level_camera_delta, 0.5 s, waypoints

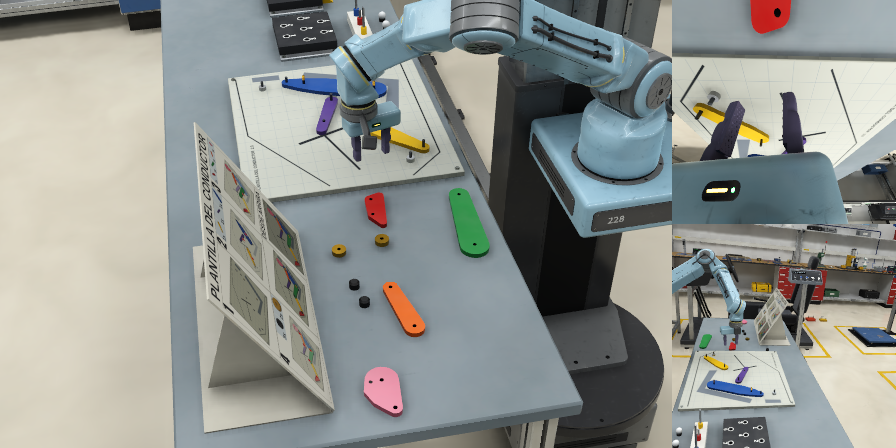R -1 988 1404, 0 100 0, -92 0 -40, 47. Base. Camera 1061, -3 64 77, 100 5 0

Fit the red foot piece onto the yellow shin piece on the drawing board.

R506514404499534500500 B500500500
